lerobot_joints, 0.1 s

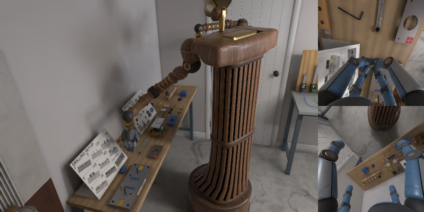R joints 62 104 -77 131 109 -90 25, 497 -231 531, 0 0 -100, 71 71 0, 195, tips 0 -110 179, 109 0 179, 0 109 179, -109 0 179. L joints 15 53 99 108 -49 -94 -36, 218 740 127, 4 3 -100, -3 -100 -3, 6, tips 0 12 178, 13 0 179, 0 -14 179, -13 0 178. Torso joints 526. Base. Camera -1095 1319 1195, 74 -49 -46, -58 -81 -8
{"right_j1.pos": 62.5, "right_j2.pos": 104.2, "right_j3.pos": -77.3, "right_j4.pos": 131.0, "right_j5.pos": 108.9, "right_j6.pos": -90.1, "right_j7.pos": 25.1, "right_grip.pos": 100, "right_thumb_x.pos": 0.0, "right_thumb_y.pos": -109.6, "right_thumb_z.pos": 178.9, "right_index_x.pos": 109.4, "right_index_y.pos": 0.0, "right_index_z.pos": 179.0, "right_middle_x.pos": 0.0, "right_middle_y.pos": 109.4, "right_middle_z.pos": 179.0, "right_ring_x.pos": -109.4, "right_ring_y.pos": 0.0, "right_ring_z.pos": 179.0, "left_j1.pos": 14.8, "left_j2.pos": 52.8, "left_j3.pos": 98.9, "left_j4.pos": 107.8, "left_j5.pos": -49.1, "left_j6.pos": -93.6, "left_j7.pos": -35.7, "left_grip.pos": 3, "left_thumb_x.pos": 0.0, "left_thumb_y.pos": 12.3, "left_thumb_z.pos": 178.2, "left_index_x.pos": 12.9, "left_index_y.pos": 0.3, "left_index_z.pos": 178.9, "left_middle_x.pos": 0.0, "left_middle_y.pos": -13.8, "left_middle_z.pos": 178.6, "left_ring_x.pos": -13.2, "left_ring_y.pos": 0.0, "left_ring_z.pos": 178.5, "t1.pos": 525.8, "forward.pos": 0.0, "left.pos": 0.0, "turn_left.pos": 0.0}

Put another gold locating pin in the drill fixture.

{"right_j1.pos": 62.4, "right_j2.pos": 104.2, "right_j3.pos": -77.4, "right_j4.pos": 131.0, "right_j5.pos": 108.8, "right_j6.pos": -90.1, "right_j7.pos": 25.1, "right_grip.pos": 100, "right_thumb_x.pos": 0.0, "right_thumb_y.pos": -109.6, "right_thumb_z.pos": 178.9, "right_index_x.pos": 109.4, "right_index_y.pos": 0.0, "right_index_z.pos": 179.0, "right_middle_x.pos": 0.0, "right_middle_y.pos": 109.4, "right_middle_z.pos": 179.0, "right_ring_x.pos": -109.4, "right_ring_y.pos": 0.0, "right_ring_z.pos": 179.0, "left_j1.pos": 21.7, "left_j2.pos": 52.0, "left_j3.pos": 97.1, "left_j4.pos": 105.3, "left_j5.pos": -48.7, "left_j6.pos": -93.8, "left_j7.pos": -37.5, "left_grip.pos": 0, "left_thumb_x.pos": 0.0, "left_thumb_y.pos": 3.1, "left_thumb_z.pos": 173.0, "left_index_x.pos": -2.4, "left_index_y.pos": 0.3, "left_index_z.pos": 169.8, "left_middle_x.pos": 0.9, "left_middle_y.pos": 0.4, "left_middle_z.pos": 170.4, "left_ring_x.pos": 1.0, "left_ring_y.pos": -0.7, "left_ring_z.pos": 170.3, "t1.pos": 526.5, "forward.pos": 0.0, "left.pos": 0.0, "turn_left.pos": 0.0}
